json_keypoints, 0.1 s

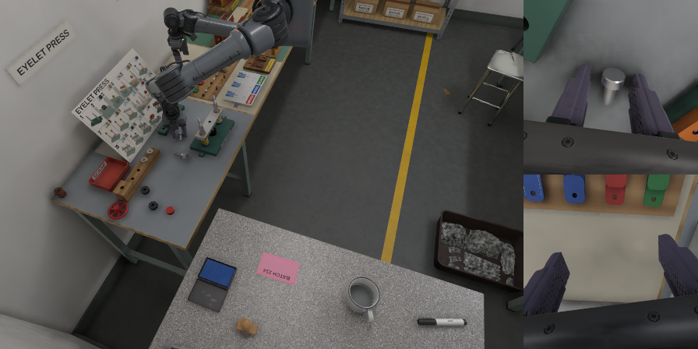R 516 -138 935, 0 0 -100, 0 100 0, 94. L 461 247 818, 0 0 -100, -97 -24 0, 42. Base. Camera -63 1172 1919, 9 -55 -83, -99 -12 -4
{"right": {"points": [516.4, -137.9, 1055.4, 516.4, -195.0, 935.4, 516.4, -81.0, 935.3]}, "left": {"points": [460.2, 247.9, 938.2, 430.6, 240.1, 818.1, 490.5, 254.6, 818.2]}, "base": [0.0, 0.0, 0.000]}

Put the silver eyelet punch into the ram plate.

{"right": {"points": [516.5, -138.1, 1055.7, 516.5, -195.1, 935.7, 516.5, -81.1, 935.7]}, "left": {"points": [463.0, 234.6, 938.2, 433.3, 226.9, 818.2, 493.2, 241.1, 818.2]}}
